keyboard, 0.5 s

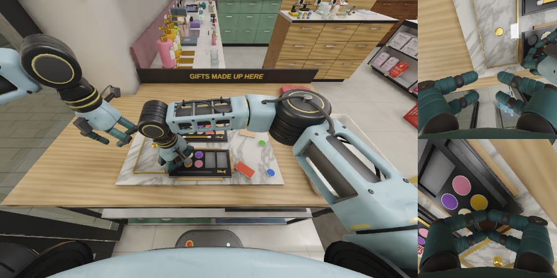R -104 445 247, 8 99 8, -69 11 -71, 0, tips 19 -7 110, 19 8 110, -19 8 110, -19 -8 110. L -260 326 245, 0 100 0, 98 0 -20, 26, tips 19 21 109, 19 -21 109, -19 -21 109, -19 21 109. Base. Head 0 52. Camera 483, 0 79 61, 100 0 0

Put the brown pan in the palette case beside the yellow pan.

R> a3 f3 s4 L> x1
